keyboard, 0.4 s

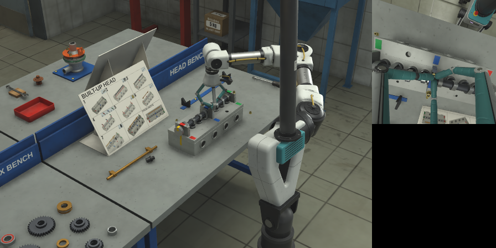R 100 1266 2054, 0 100 0, -79 0 -61, 4, tips 0 -6 165, 8 5 167, -8 5 167. Base. Camera 1388, -1 54 84, 100 2 0

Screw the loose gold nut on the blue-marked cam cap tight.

> e49 x4 thumb 0 -1 2 index 0 1 0 middle 0 1 0
